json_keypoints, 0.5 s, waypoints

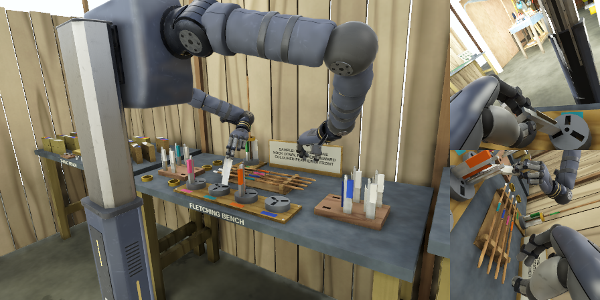R 469 -298 937, 52 18 -84, 4 97 24, 22, tips 15 28 124, 23 65 125, 6 65 125, -10 40 66, -21 39 60. L 407 22 914, -45 -4 -89, 75 52 -40, 6, tips 15 -37 124, 23 -58 125, 5 -57 125, -10 -43 56, -22 -42 51. Base. Camera -421 -744 1221, 70 67 -24, 68 -73 -6
{"right": {"points": [406.7, -320.0, 1037.7, 467.9, -318.6, 932.4, 469.7, -277.7, 942.4], "thumb": [15.0, 28.0, 124.4], "index": [23.3, 65.1, 125.3], "middle": [6.3, 65.2, 125.4], "ring": [-9.9, 40.2, 66.4], "little": [-21.0, 39.4, 59.7]}, "left": {"points": [461.6, 26.7, 1020.7, 417.1, 29.0, 908.5, 397.7, 15.5, 918.9], "thumb": [15.0, -36.8, 124.0], "index": [23.1, -58.2, 125.0], "middle": [4.9, -57.1, 125.0], "ring": [-10.3, -43.0, 55.6], "little": [-21.9, -41.6, 50.7]}, "base": [0.0, 0.0, 0.000]}

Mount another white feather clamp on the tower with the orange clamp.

{"right": {"points": [457.3, -358.8, 1047.8, 485.7, -376.9, 930.7, 514.1, -347.4, 940.6], "thumb": [15.1, 27.6, 124.4], "index": [23.3, 65.0, 125.3], "little": [-21.6, 39.4, 59.0]}, "left": {"points": [461.8, 26.8, 1020.8, 415.1, 27.6, 909.8, 400.1, 17.1, 917.9], "thumb": [16.0, -60.8, 114.0], "index": [21.1, -45.2, 120.0], "middle": [5.9, -45.1, 119.9], "ring": [-10.6, -42.5, 56.0], "little": [-21.2, -40.8, 51.5]}}
